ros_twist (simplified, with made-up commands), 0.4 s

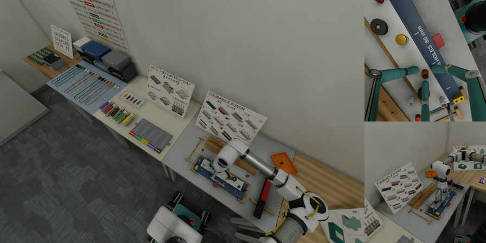R 401 -18 71, 0 0 -100, -49 87 0, 28, tips 0 -21 200, 18 10 200, -17 10 200. Base. Camera 93 31 1043, 45 29 -85, 54 -84 0

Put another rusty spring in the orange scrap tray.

twist: {linear: {x: 0.000, y: 0.000, z: 0.000}, angular: {x: 0.00, y: 0.00, z: 0.00}}
gripper: {position: 0.010}
thumb: {thumb_x: 0.000, thumb_y: 0.007, thumb_z: -0.002}
index: {index_x: -0.002, index_y: -0.002, index_z: 0.000}
middle: {middle_x: 0.000, middle_y: 0.000, middle_z: 0.000}
cmd_vel: {linear: {x: 0.000, y: 0.000}, angular: {z: 0.000}}
